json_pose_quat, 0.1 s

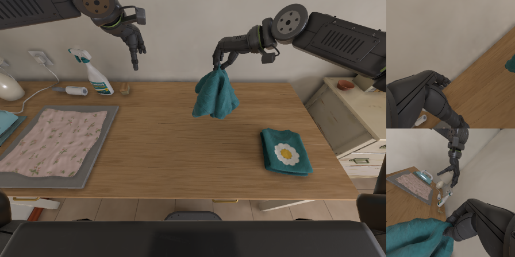R 559 -81 1146, 16 32 -94, 33 88 35, 0, tips 11 30 105, 18 43 106, 2 42 107, -10 38 103, -24 40 92. L 558 167 1178, 0 0 -100, -100 0 0, 81, tips 13 10 103, 18 -89 104, 3 -90 105, -11 -90 102, -24 -88 86. Base. Head 0 54. Camera 127 0 1404, 58 0 -81, 0 -100 0
{"right": {"position": [0.559, -0.081, 1.146], "rotation": [0.050, 0.179, 0.967, 0.172], "gripper": 0.000, "thumb": [0.011, 0.030, 0.105], "index": [0.018, 0.043, 0.106], "middle": [0.002, 0.042, 0.107], "ring": [-0.010, 0.038, 0.103], "little": [-0.024, 0.040, 0.092]}, "left": {"position": [0.558, 0.167, 1.178], "rotation": [0.001, 0.707, -0.707, -0.001], "gripper": 0.081, "thumb": [0.013, 0.010, 0.103], "index": [0.018, -0.089, 0.104], "middle": [0.003, -0.090, 0.105], "ring": [-0.011, -0.090, 0.102], "little": [-0.024, -0.088, 0.086]}, "base": [0.000, 0.000, 0.000], "head": [-0.001, 0.950]}

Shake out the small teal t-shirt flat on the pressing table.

{"right": {"position": [0.565, -0.073, 1.196], "rotation": [0.070, 0.211, 0.947, 0.234], "thumb": [0.018, 0.068, 0.083], "index": [0.015, 0.021, 0.094], "middle": [0.005, 0.028, 0.099], "ring": [-0.010, 0.039, 0.103], "little": [-0.023, 0.040, 0.092]}}
